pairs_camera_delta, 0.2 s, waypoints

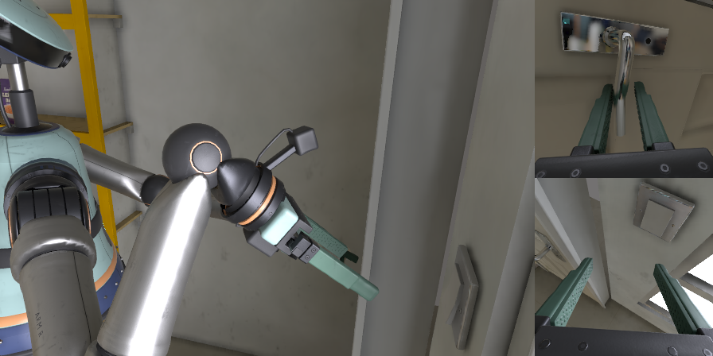R 99 106 494, 74 56 38, 20 35 -91, 80. L 167 181 855, 87 47 -16, -43 87 25, 27. Camera 1483, 1 -94 -35

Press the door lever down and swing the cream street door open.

R: rotation rx=+0.1 ry=-0.1 rz=+0.0 | L: grip=-27
